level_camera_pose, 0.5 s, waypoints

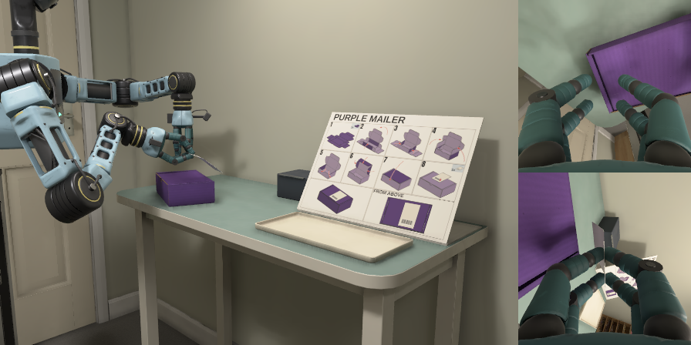R -206 176 1334, 87 36 35, 33 -93 14, 0, tips 19 -6 130, 19 5 130, -19 6 130, -19 -5 130. L -247 193 1506, 0 100 0, 5 0 -100, 30, tips 18 23 131, 19 -23 131, -19 -23 131, -19 23 131. Base. Camera 1126, 0 17 98, 100 0 0
R448544584587536535533407514000t500500500i500500500m500500500r500500500 L438548626500600500505500400030t500500500i500500500m500500500r500500500 B500500500

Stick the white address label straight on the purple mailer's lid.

R431548597589528535526404510000t500512494i500479487m500478487r500521487 Lt501500500i500500499
